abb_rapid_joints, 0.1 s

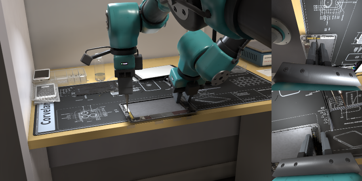R joints -7 64 88 -89 29 100, 809 -116 22, 46 -14 -88, -29 -96 0, 24. L joints -14 76 42 -21 68 84, 833 66 80, 0 0 -100, 87 -49 0, 10. Camera 123 465 393, 80 -48 -37, -53 -85 -4
T_ROB_R: MoveAbsJ [-7.3,63.9,88.3,-88.6,29.0,100.2], vmax, fine, tool0;
T_ROB_R: g_MoveTo 24.5;
T_ROB_L: MoveAbsJ [-14.3,75.6,42.5,-21.0,68.2,84.0], vmax, fine, tool0;
T_ROB_L: g_MoveTo 9.9;

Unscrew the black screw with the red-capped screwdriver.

T_ROB_R: MoveAbsJ [-7.3,63.9,88.3,-88.4,29.1,100.0], vmax, fine, tool0;
T_ROB_R: g_MoveTo 0.4;
T_ROB_L: MoveAbsJ [-14.1,75.5,43.6,-21.3,67.3,110.8], vmax, fine, tool0;
T_ROB_L: g_MoveTo 0.0;
